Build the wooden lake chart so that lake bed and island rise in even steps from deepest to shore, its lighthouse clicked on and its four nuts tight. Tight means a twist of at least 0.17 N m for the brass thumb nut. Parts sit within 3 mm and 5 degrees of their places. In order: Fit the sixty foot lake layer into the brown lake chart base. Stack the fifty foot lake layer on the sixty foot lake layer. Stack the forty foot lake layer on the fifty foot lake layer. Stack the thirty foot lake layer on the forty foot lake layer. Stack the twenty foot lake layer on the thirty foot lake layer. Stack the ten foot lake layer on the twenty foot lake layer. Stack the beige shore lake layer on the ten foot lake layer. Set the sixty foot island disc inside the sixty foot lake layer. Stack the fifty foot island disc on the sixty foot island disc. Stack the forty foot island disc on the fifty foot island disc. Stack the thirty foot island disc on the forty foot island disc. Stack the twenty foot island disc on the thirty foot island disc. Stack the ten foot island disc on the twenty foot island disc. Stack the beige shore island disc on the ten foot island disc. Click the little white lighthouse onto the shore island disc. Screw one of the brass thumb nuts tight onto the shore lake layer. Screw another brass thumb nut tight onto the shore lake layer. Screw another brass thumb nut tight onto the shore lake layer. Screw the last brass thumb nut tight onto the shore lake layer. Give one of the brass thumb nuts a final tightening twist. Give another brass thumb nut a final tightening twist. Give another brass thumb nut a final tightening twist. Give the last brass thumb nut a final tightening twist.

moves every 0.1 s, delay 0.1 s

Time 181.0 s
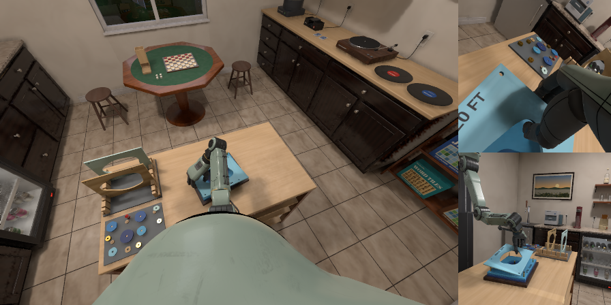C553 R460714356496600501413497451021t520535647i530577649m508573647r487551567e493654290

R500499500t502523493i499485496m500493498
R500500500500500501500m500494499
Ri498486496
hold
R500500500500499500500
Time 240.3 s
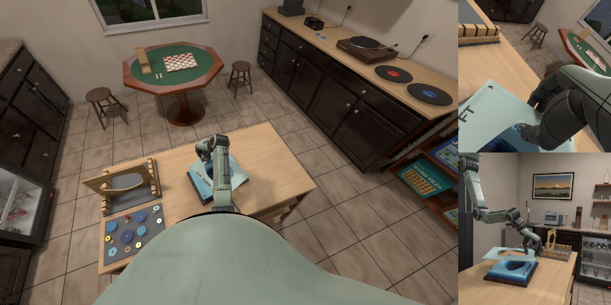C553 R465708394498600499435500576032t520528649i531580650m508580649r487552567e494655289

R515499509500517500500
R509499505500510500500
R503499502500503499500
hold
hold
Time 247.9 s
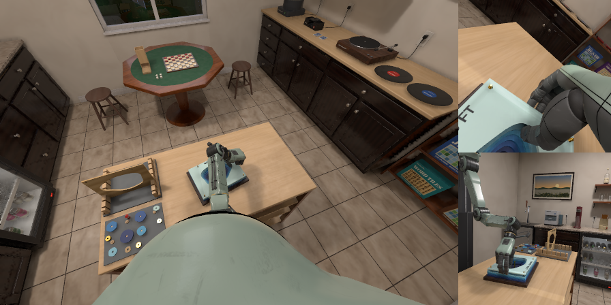C553 R508721392501600502587498549034t520527649i531580650m509581650r487552567e492656287

Rt500501500i500501500m499501500
R500497500t500498500i500503500m500503500
R500494500t500496500i500507500m500507500r500499503
R500488500t500497500i500505500m500506500r500499506
R500483500t500500499m500503500r500499506
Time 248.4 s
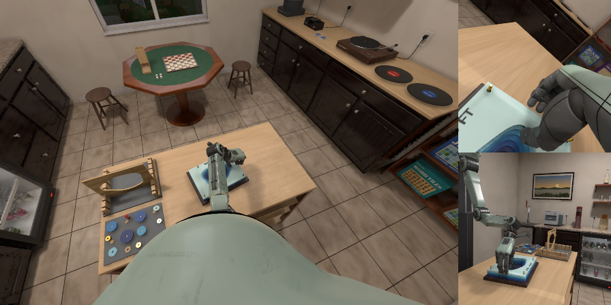C553 R508720392501600502587498549042t520524649i531585650m508585650r487551568e492656287

R500483500t500502500r500499507
R500486500r500499506
R500492500r500498505
R500498500r500499503
hold
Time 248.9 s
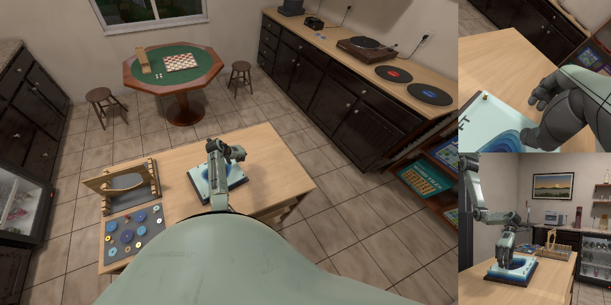C553 R508713392501600502587498549044t520524649i531587650m508588650r487549578e492656286

hold
R495498498500498500500t500502500i500498500m500498500
R488495497500496500500t500505500i500494500m500495500
R477491494501494499500t500505500m500495500
R467486491501491499500t500505500i500494500m500495500
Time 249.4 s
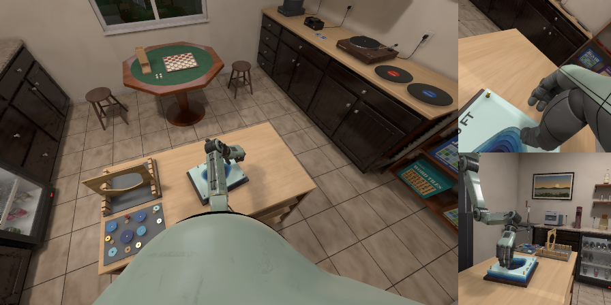C553 R506712391501600502585498552040t520526649i531585650m508586650r487548580e492657285

R458483489501489500500t500505500m500495500
R453482488500488500500t500504499i499497499m500498499
R452481488500487499500t501512497i499493498m500494498r500500497
R451481488501486499500t500501500i500499500m500499500r500500501
R451481488501486500500t500505499i500498500m500497500r500500499
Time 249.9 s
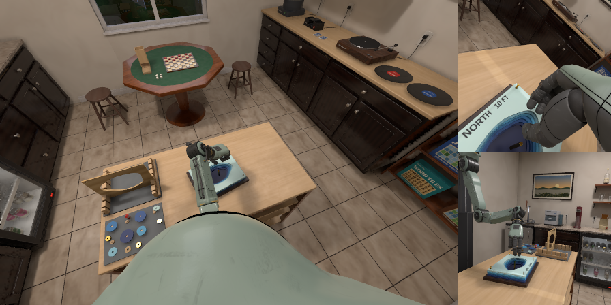C553 R483703385502600504573496568024t520535648i530577649m508579649r487548579e487659277

R451481487500487500500t499495501i500504501m500502501r500500502
R452482487500487500500t499496501
R452481488500487500500r500500501
R452481488500487500500
R452481488501487500500
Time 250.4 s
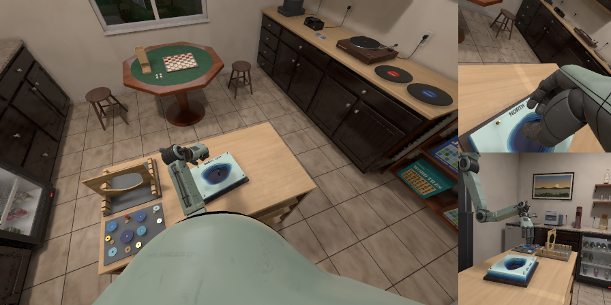C553 R456692379502600506553493584026t519533649i530579650m508579649r487548580e481660274

R452481488501486500500
R451480488500486500500
R451480488500487500500
R452482488501487500500
R452483487501487500500
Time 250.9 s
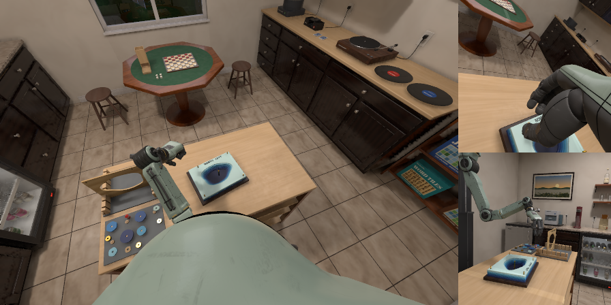C553 R429682372502600508530492595027t519533649i530579650m508579649r487548580e473658274

R451485487500487500500
R450489487501486500500
R450494487501486500500
R450498487501486501500
R449500487501486501500
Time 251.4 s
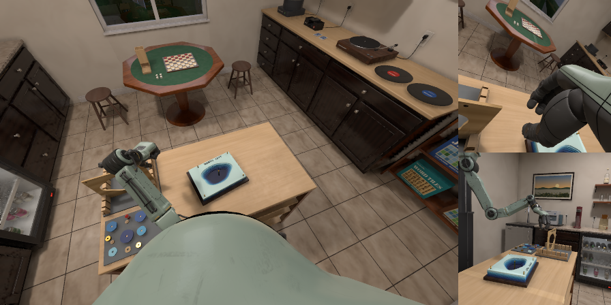C553 R402675365501599511505489599027t519533649i530579650m508579649r487548580e462654275

R449500487501486501500
R449500487501485501500
R450501487501486501500
R452501487501487501500
R460502490501489501500
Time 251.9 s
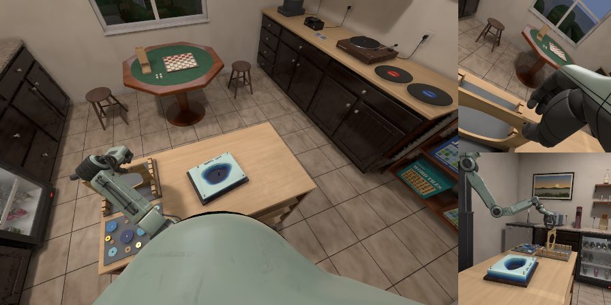C553 R373675358498599512478488597027t519533649i530579650m508579649r487548580e452649275

R470503492501491501500
R482503495
R493502498500498501500
hold
R501500501
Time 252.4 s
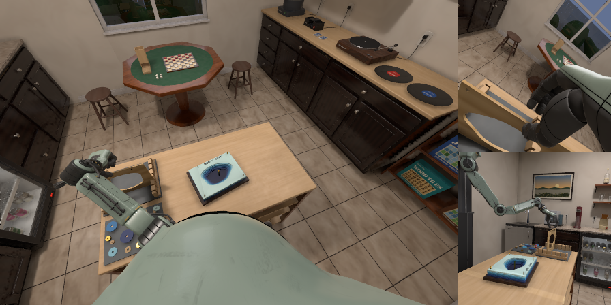C553 R359676354496599513465486593027t519533649i530579650m508579649r487548580e446646276

R500500501
hold
R500501500t500503500i500499500m500499500
R500503501t500506500i500495500m500496500
R500506501t500506500
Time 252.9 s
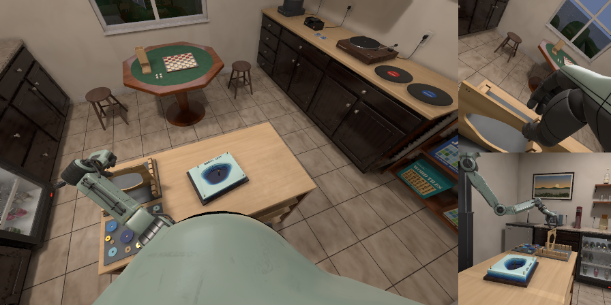C553 R358676355495599513465486593025t519534649i530579650m508579649r487548580e446646276

R500510501t500505500i500495500m500496500
R500513501t500505500i500495500m500496500
R501513501t500504500i500495500m500496500
R501513500t500505500i500495500m500496500
R500511500t500505500i500495500m500496500
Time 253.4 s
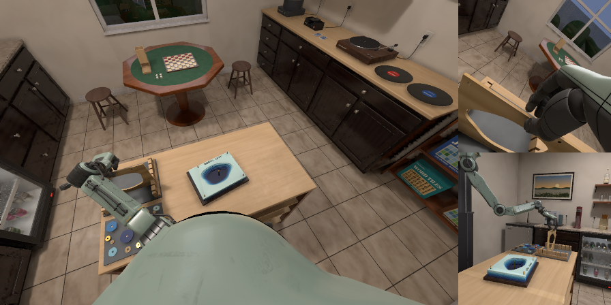C553 R359683355495599513465486593010t520542649i530571650m508572650r487548580e447647275

R500507500t500505500i500495500m500496500
R500505500t500505500i500494500m500496500
R500504500t500500499i500500499m500495500
Rt500507497i499496498m500498499
R500501500500499500500t502520492i498490496m499493496r500500497
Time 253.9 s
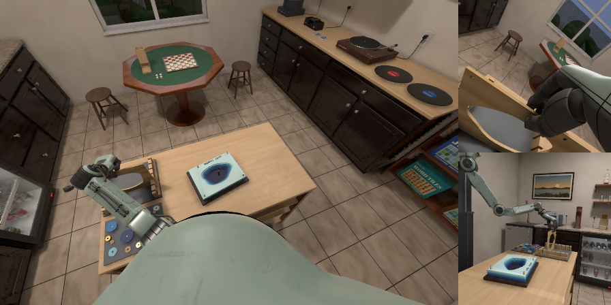C553 R358686355495599513465486593003t519545649i531567650m508567650r487548580e447647275

Rt504531487i497485494m499489493r500500496
Rt504533485i497483493m499487492
Rt504532486m499487493r500500496
R500498500i496483493
R500494500r500500497
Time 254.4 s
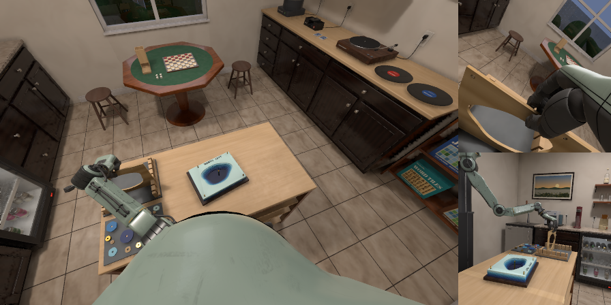C553 R358686355495599513464486592000t520548648i532566650m508567649r487549575e447647275

R500486500499500500500r500501497
R500478500498500499500
R502469501497500498500r500501497
R505463503496500498500
R513465506496500498500r500501497
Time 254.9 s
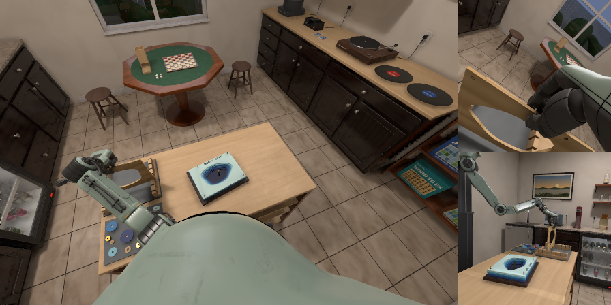C553 R359675355497600509464490593000t519548648i530566650m508567649r487550570e445645277

R523472509496500499500
R534481514
R543489518r500501499
R548496519
R549498519
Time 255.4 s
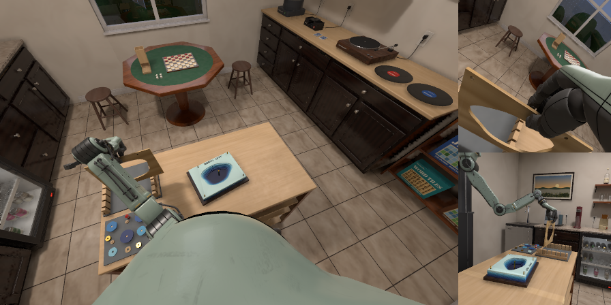C553 R376664362497600505464494593000t519548648i530566650m508567649r487551568e450646282

R549499519
R549499519
R549499519
R549499519
R549499519500500499500
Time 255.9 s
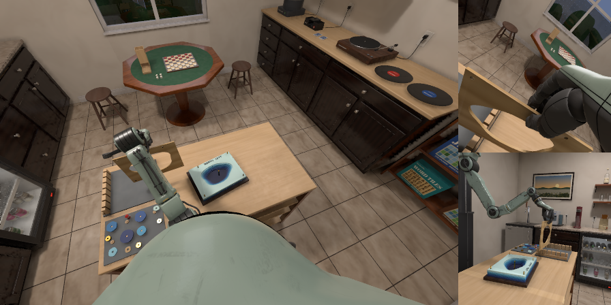C553 R403663372497600505464494593000t519548648i530566650m508567649r487551567e464651284

R548500519
R548499517501500500500
R548499513502500501500
R546501505506499502500
R545502498510498503500
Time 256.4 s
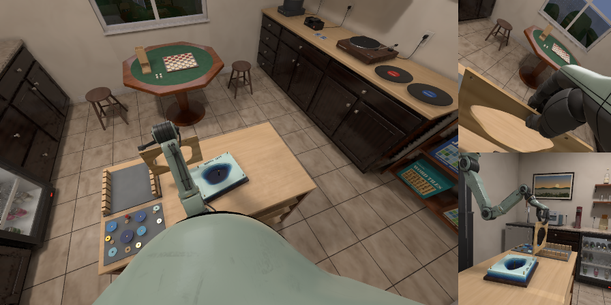C553 R430663381496600508464491593000t519548648i530566650m508567649r487551567e476654285

R543503489513498505500
R542504483515498507500
R542505481516497507500
R541506482516497507500
R539507483516497507500
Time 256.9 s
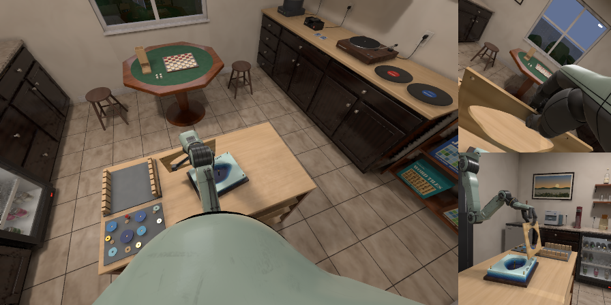C553 R453665375484593533462463585000t519548648i530566650m508567649r487551567e492664262

R536509484515497507500
R533509486513498506500
R529510488511498505500
R527510489510498505500
R526510489510498506500
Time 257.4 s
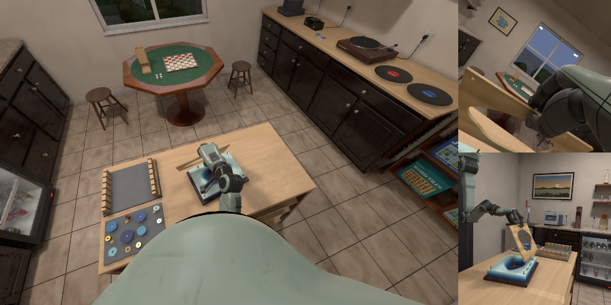C553 R471669368472579554464439570000t519548648i530566650m508567649r487551567e496666236

R526510489510498506500
R525509489510498505500
R526509489510498505500
R528511489511498506500
R526510490510498506500
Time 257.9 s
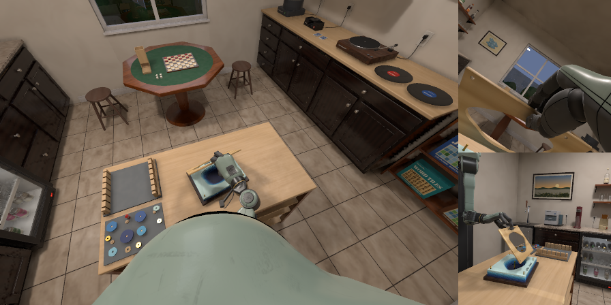C553 R486674362462563567469423555000t519548648i530566650m508567649r487551567e492665228

R518506493507498504500
R509503497504499502500
R502501499t505530486i497482492m499486492
hold
hold
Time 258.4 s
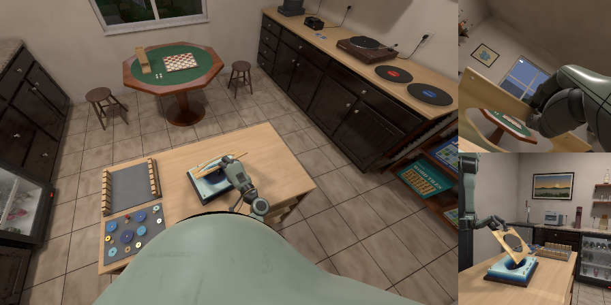C553 R492676359458555572473416547000t519548648i532566650m507567649r487551567e490665230

hold
R500504501500500501500
R499509502
R497516504500500501500
R495522506499501502500
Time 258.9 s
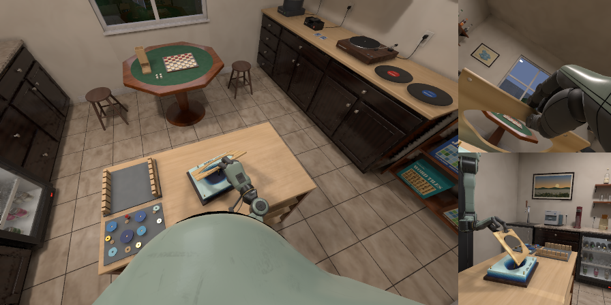C553 R492679360457555572473416548000t519548648i533566650m507568649r487551567e490665230

R496523506
R498521503
R501519497
R505518491499499499500
R508519487499499498500
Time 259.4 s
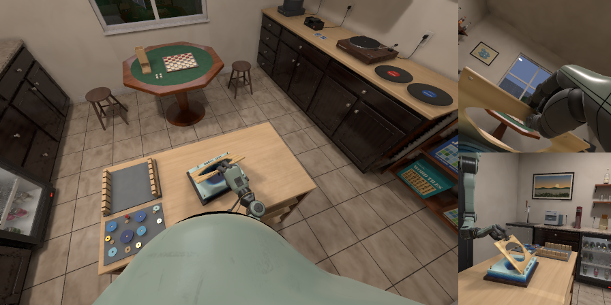C553 R491691361457555572475416549000t519548648i533566650m507567649r487551567e492665232

R508521487499500497500
R507522488499500497500
R506522490498499498500
R504516493498500498500
R502510496499500498500
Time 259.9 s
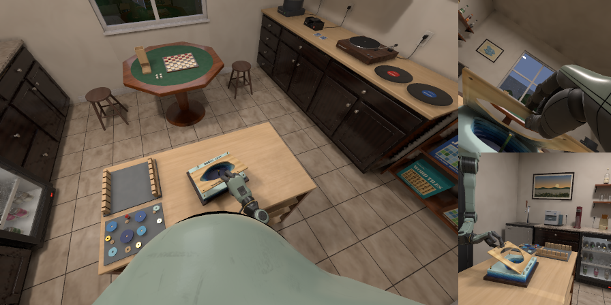C553 R495702354458558570471418550000t520546649i532565649m507565648r487551567e491665232

R501505498t505533486m500489495
hold
hold
R501504499t502518494i497492497m500495497
R501509498t500500499i499500500m499500500
